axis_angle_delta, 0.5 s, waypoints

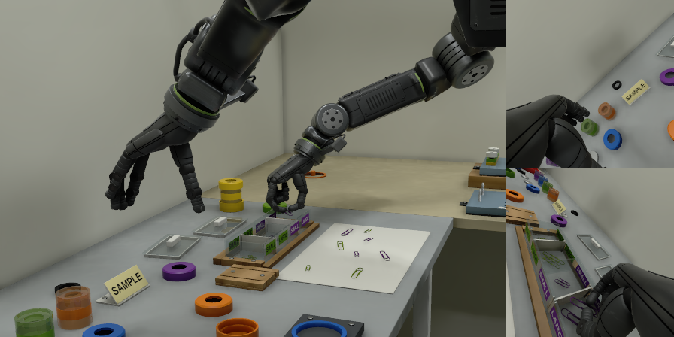R 465 -203 34, -8 17 -98, 82 57 4, 0, tips 15 29 90, 15 47 92, 5 37 55, -8 36 48, -18 34 44. L 439 300 182, 0 0 -100, -100 0 0, 81, tips 13 10 103, 18 -89 104, 3 -90 105, -11 -90 102, -24 -88 86. Camera 16 1004 385, 39 -90 -20, -92 -39 -3

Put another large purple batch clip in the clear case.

right position: 0.0 0.0 -0.8; rotation: -0.29 -0.15 -0.95 0.2; gripper: 0.0; thumb: 0.1 0.3 -0.2; index: 0.1 -0.3 -0.2; middle: 0.0 0.0 0.2; ring: 0.0 -0.1 0.2; little: 0.1 -0.1 0.2
left position: 0.0 0.0 0.0; rotation: 0.29 -0.86 0.42 0.1
